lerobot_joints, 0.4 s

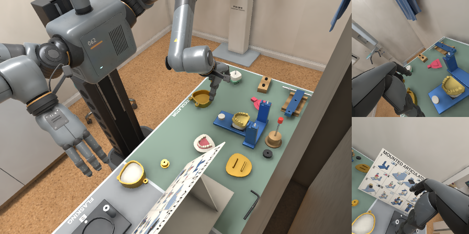R joints 44 131 -39 114 -67 53 -159, 469 -379 309, -1 0 -100, 98 -17 -1, 96, tips 17 -13 122, 29 106 123, 6 107 125, -18 107 121. L joints 115 34 -109 90 109 -100 158, 572 94 180, -4 2 -100, 5 -100 -2, 67, tips 17 11 122, 29 -102 125, 6 -44 76, -13 -40 67. Torso joints 662. Base. Camera 889 -471 766, -47 47 -75, 80 59 -14
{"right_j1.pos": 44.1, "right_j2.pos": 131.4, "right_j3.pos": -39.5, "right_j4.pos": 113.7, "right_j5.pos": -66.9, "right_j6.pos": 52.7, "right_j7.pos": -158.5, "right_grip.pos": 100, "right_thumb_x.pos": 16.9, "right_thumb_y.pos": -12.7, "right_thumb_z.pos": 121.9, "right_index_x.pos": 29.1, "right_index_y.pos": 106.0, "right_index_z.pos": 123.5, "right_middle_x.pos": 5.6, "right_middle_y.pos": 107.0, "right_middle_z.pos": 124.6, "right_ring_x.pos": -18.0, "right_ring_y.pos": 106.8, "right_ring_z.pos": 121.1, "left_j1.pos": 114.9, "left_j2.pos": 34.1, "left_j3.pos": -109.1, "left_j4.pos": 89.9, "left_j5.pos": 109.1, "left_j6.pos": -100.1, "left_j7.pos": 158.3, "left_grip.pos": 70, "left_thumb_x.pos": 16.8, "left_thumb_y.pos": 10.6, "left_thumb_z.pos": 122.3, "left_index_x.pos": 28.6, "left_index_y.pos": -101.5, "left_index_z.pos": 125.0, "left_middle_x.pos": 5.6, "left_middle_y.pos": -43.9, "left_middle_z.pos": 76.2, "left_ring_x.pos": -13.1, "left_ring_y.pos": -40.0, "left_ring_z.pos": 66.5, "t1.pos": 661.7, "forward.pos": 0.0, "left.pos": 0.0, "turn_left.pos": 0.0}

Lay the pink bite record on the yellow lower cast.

{"right_j1.pos": 44.1, "right_j2.pos": 131.3, "right_j3.pos": -39.4, "right_j4.pos": 113.7, "right_j5.pos": -67.0, "right_j6.pos": 52.8, "right_j7.pos": -158.5, "right_grip.pos": 100, "right_thumb_x.pos": 16.8, "right_thumb_y.pos": -12.7, "right_thumb_z.pos": 121.9, "right_index_x.pos": 29.1, "right_index_y.pos": 105.9, "right_index_z.pos": 123.5, "right_middle_x.pos": 5.6, "right_middle_y.pos": 107.0, "right_middle_z.pos": 124.6, "right_ring_x.pos": -18.0, "right_ring_y.pos": 106.8, "right_ring_z.pos": 121.1, "left_j1.pos": 111.5, "left_j2.pos": 39.4, "left_j3.pos": -113.1, "left_j4.pos": 91.3, "left_j5.pos": 101.5, "left_j6.pos": -95.3, "left_j7.pos": 152.7, "left_grip.pos": 41, "left_thumb_x.pos": 16.8, "left_thumb_y.pos": -13.3, "left_thumb_z.pos": 123.7, "left_index_x.pos": 27.5, "left_index_y.pos": -88.4, "left_index_z.pos": 125.5, "left_middle_x.pos": 5.6, "left_middle_y.pos": -43.6, "left_middle_z.pos": 75.8, "left_ring_x.pos": -13.1, "left_ring_y.pos": -40.0, "left_ring_z.pos": 66.6, "t1.pos": 661.7, "forward.pos": 0.2, "left.pos": 0.0, "turn_left.pos": 0.0}
